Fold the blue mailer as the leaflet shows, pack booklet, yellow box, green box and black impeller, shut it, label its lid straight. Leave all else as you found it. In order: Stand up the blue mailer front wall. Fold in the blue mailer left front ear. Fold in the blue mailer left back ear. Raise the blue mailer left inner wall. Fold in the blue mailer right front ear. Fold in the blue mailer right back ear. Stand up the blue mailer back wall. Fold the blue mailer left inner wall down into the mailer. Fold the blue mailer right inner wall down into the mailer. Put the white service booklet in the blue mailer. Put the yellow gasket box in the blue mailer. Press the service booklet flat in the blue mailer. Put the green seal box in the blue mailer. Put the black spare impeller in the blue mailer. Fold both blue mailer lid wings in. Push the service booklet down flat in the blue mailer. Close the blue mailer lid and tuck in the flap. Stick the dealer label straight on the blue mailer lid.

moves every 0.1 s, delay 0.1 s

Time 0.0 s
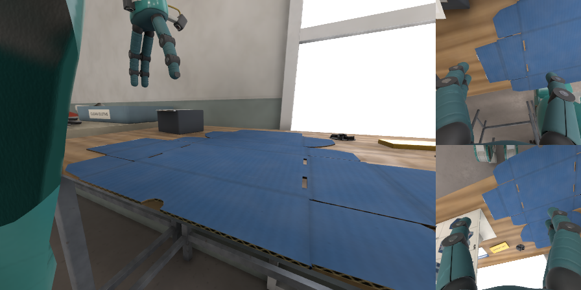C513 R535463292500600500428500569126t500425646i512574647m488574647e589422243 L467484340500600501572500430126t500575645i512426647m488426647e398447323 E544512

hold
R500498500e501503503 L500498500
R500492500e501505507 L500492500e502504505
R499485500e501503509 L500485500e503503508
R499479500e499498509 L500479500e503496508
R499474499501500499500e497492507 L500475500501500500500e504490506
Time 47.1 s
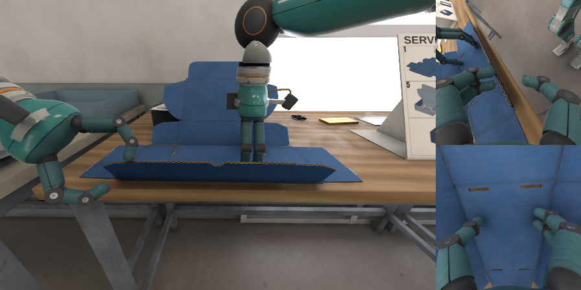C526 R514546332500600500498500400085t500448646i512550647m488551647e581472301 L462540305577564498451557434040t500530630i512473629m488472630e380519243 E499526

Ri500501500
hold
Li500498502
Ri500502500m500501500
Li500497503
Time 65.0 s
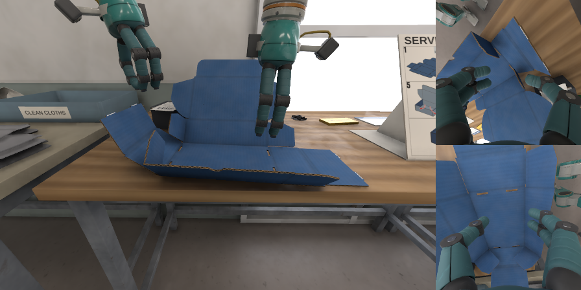C526 R521522325490600499474496404067t500458646i512542647m488542647e595462295 L465510337511599499443507582055t500536634i512464636m488464636e401468292 E499526

R503503482495540514500t500504500i500496500m500496500e533504481 L529512500503529504500t500506507i500495507m500495507
R504504483493541515500t500507499i500494499m500494499 L529512501503528504500t500503504i500499502m500499502
R506503485490541516500t500501500i500499500m500499500 L529511500502527504500t500505507i500498506m500498506
R508503486488539516500t500503500i500498500m500498500 L528512500502526504500t500502503i500499503m500499503
R510503486486538516500t500500501 L524516500501523504500t500505504i500494505m500494505
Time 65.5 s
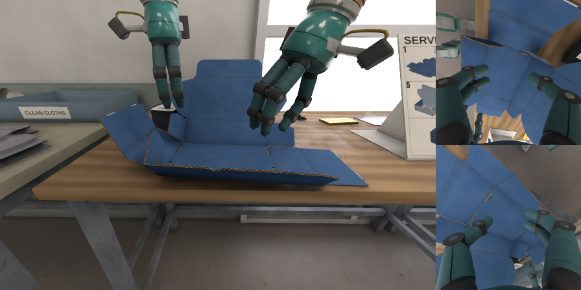C526 R523523316463593502420469449055t500464645i512536646m488536646e612464284 L480516337503600499492501600067t500543643i512459643m488459643e416469299 E499526

R512504486484537516500t500503500i500497500m500497500e530500469 L518521500501518503500t500501500i500498501m500498501
R515505486482537517500t500501500i500499500m500499500 L511527500501511501500t500506502i500493503m500493503
R517505486480536517500t500503500i500498500m500498500 L504531500500504500500t500503501i500496502m500496502
R518507484477534517500t500510498i500493499m500493499 L501533500500501500500t500506501i500493501m500493501
R519508483476533517500t500504500i500495500m500495500 L500533500m500496500
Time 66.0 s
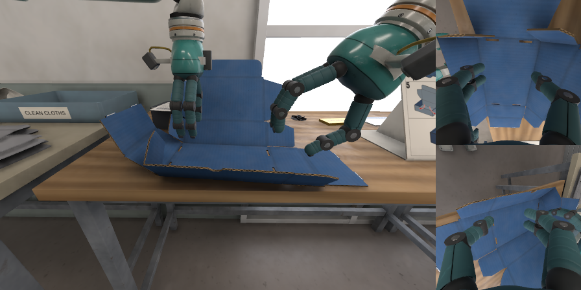C526 R531525308439579505424439523047t500469645i512533646m488533646e628464265 L486531338500600500510500599080t500549645i512452647m488452647e421476300 E499526

R518512484476529516500t500502500i500496500m500496500 L500530500
R516514486478525515500t500500501i500499501m500499501 L500525499i500499500
R511520490483518511500t500499501i500500501m500500501 L499520500
R504526496490510507500t500502500i500499500m500499500 L499515500
R500524499495504503500t500499500 L500511500
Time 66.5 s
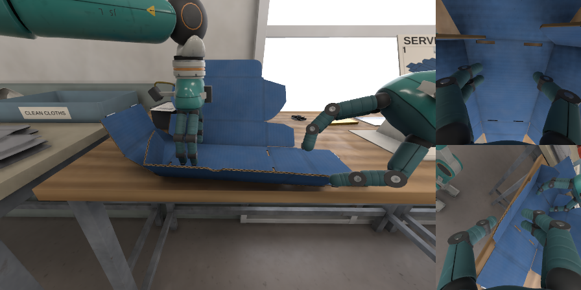C526 R537534302424565508458442570041t500471645i512530647m488530647e634466253 L485544338500600500510500600085t500552645i512449646m488449646e422483299 E499526

R499517500498501501500e498508505 L500508500
R499510501t500499500i500499500m500499500 L500504500
hold
R500501500
hold
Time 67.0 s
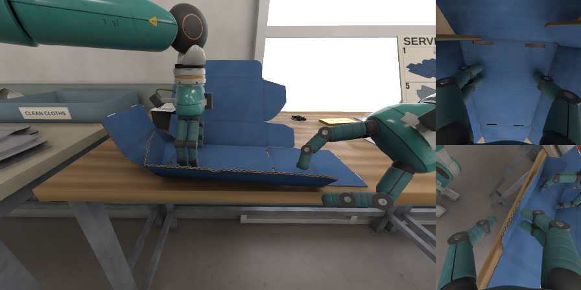C526 R537539302424564508459443571040t500471645i512528646m488528646e633469255 L486545338500600500510500600085t500552645i512449646m488449646e422483298 E499526

hold
Lm500500501
hold
R500499501
Li500500501
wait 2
L500504500
L500506500
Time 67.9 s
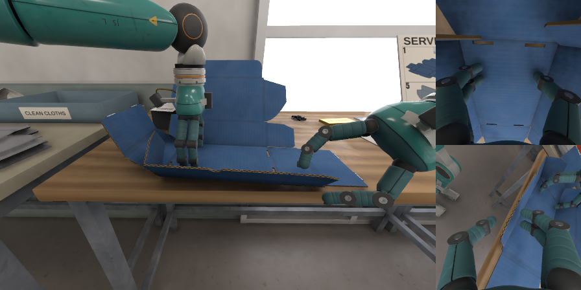C526 R537539302424564508459443571040t500471645i512528646m488528646e633469255 L486545338500600499510501599085t500552645i512449647m488449647e422483298 E499526

L500509499i500500499
L500511499i500501500
L499512499i500501500m500501500
R500500501
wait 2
R500500506502499499500 L500512499
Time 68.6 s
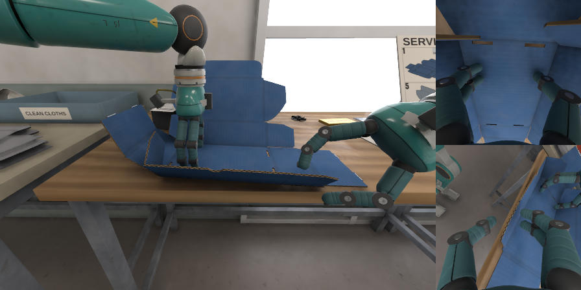C526 R537539302424564508459443571040t500471645i512528646m488528646e633469255 L486546338500600500510500599086t500552645i512448646m488448646e422484299 E499526

R500499513504496497500 L500513499t500501501i500502501
R499496520509490492500 Lm500502501
R496492525515484488500
R489489526519478484500
R482488525519475481500
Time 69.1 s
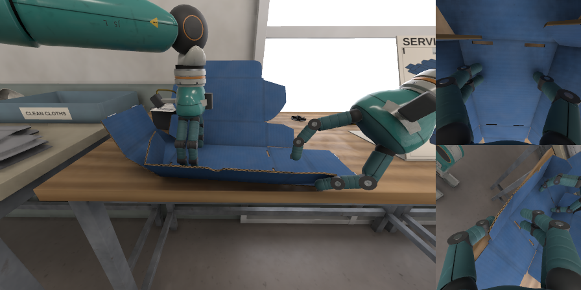C526 R536537311432573506440439551041t500470645i512528646m488528646e629469264 L486546338500600500510500599086t500552646i512448646m488448646e422484299 E499526

R475490523516476481500t500501500
R470495519510481483500t500502500e465500544
R466501513503489488500e464502540 Li500503502m500503502
R466506508497496493500t500503500e466506533
R469510501493501497500
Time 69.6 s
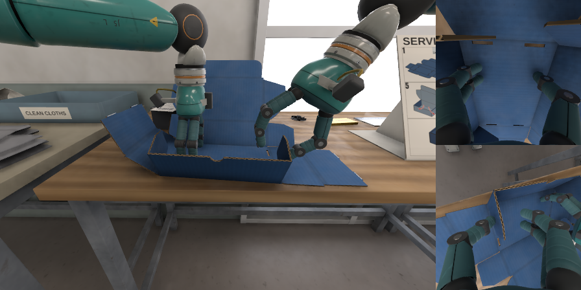C526 R521534320454589501413454515041t500470646i512528646m488528646e611470285 L486545338500600500510500599086t500552646i512448646m488448646e423484299 E499526

R473513496491504499500
R482511495493504500500 Li500503501
R492507497497502500500 Li500501501m500501501
R505497502502500500500 Lt500496500i500503500m500503500
R516488506506497501500 Lt500494500i500505500m500504500
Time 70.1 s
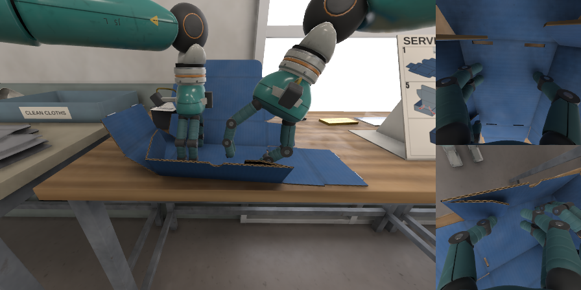C526 R512539318456589494412458523039t500472646i512528646m488528646e605473290 L486545338500600499510501599086t500552646i512448647m488448647e423483299 E499526

R526479507508496501500
R532473504509496502500t500499500
R532469503508496504500 Lt500496500i500504500
R530470504506494505500 Lt500497501i500504501m500504501
R531482515510485504500t500499500e517489480 Lt500498501i500503501m500503501
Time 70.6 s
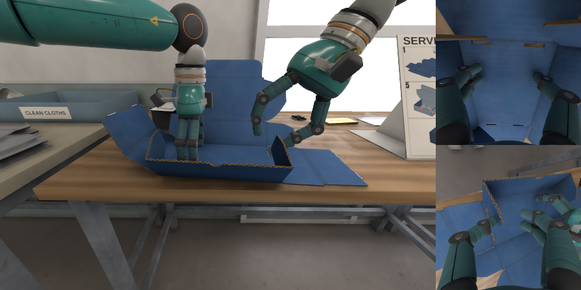C526 R526525320452587505413451510039t500472646i512528646m488528646e619465277 L486545338500600500510500599086t500551645i512448646m488448646e422483299 E499526

R534496528516474502500e511502487
R535507535520467501500e506521493 Lt500499500i500502501m500502501
R536514538522464500500e501538497 L499514499
R537516540523463499500e495544501
R537519540524463499500e489546504
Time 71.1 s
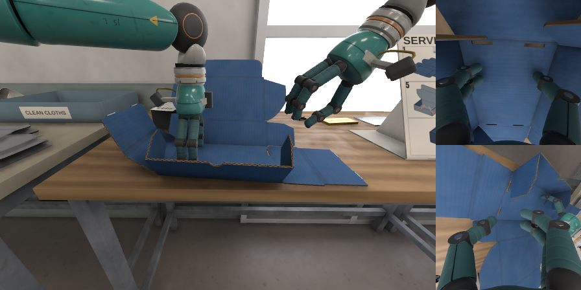C526 R545525336446584506426456450040t500471646i512528646m488528646e621477274 L486545338500600500510500599086t500551645i512448646m488448646e422484299 E499526

R528526534521469500500e484542507
R515534527515478500500e482531508 Lt500500501
R497535519509486499500
R481530511505494499500
R472517503501502499500
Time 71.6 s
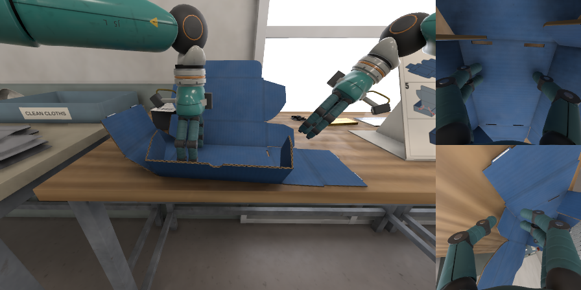C526 R553541350444582505456475414040t500471646i512528646m488528646e612493278 L486545338500600500510500599086t500551646i512448646m488448646e422484299 E499526

R469503497497509498500 Lt500499500
R472492491492519497500 Li500503501
R477486487489529496500
R478484486488536496500
R474486487488538498500
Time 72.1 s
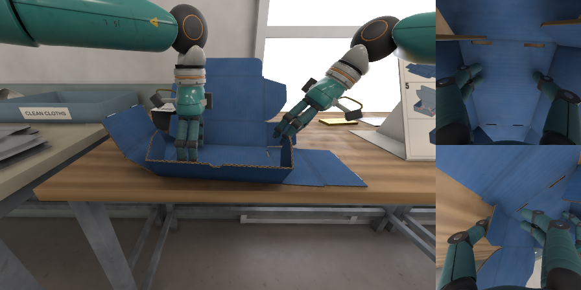C526 R539539346451586513429469436041t500470646i512528646m488528646e612491279 L486545338500600500510500599086t500551645i512448646m488448646e422484299 E499526

R470490490491536498500
R466495495495530497500
R464501502500521495500t500502499
R465508507503512491500t500503499
R470513511505507489500
